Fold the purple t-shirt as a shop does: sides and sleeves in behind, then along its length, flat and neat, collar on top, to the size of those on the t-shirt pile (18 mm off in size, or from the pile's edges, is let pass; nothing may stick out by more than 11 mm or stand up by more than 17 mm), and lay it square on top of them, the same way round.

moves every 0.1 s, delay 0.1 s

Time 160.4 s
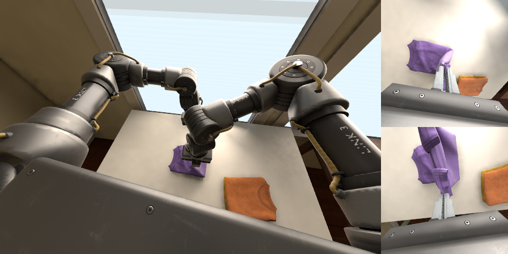C554 R506640301495600506599506487002e561546316 L511640342516598493598483487007e441557346 E514554

R515500498500505499500 L521499497500505500500 B500500525
R515500498500505500500 L522500497500505499500 B500500525
R514500497500505500500 L522500496500505499500 B500500524
R515500497500505500500 L522500495500505500500 B500500522
R514500496500505500500 L522499495500505500500e525495497 B500500521
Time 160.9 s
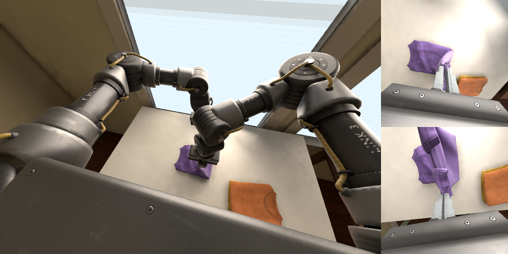C554 R513640300496600506598505479002e567545316 L521640341516598491596482480007e452557345 E514554

R515500497500505500500 L521500495500505500500 B500500520
R513500497500505500500 L520500496500505500500 B500500518
R512500497500504500500 L518500495500504500500 B500500516
R511500496500504500500 L516499495501504500500 B500500514
R510500497500503500500 L515499495501503500500 B500500512
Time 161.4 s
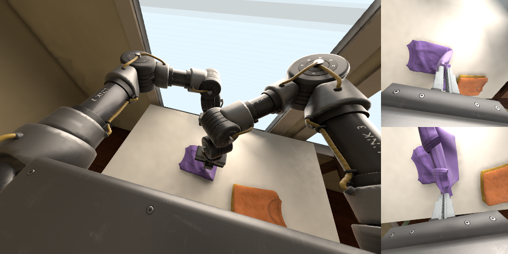C554 R519640299496600507596505472002e572545315 L530640339515598490594483472007e462556343 E514554

R508500497500503500500 L513500496500503500500 B500500509
R507500498500503500500 L511500496500503500500 B500500506
R506500498 L509500498 B500500503
R505500498500502500500 L507500498500502500500
R504500498 L506500498
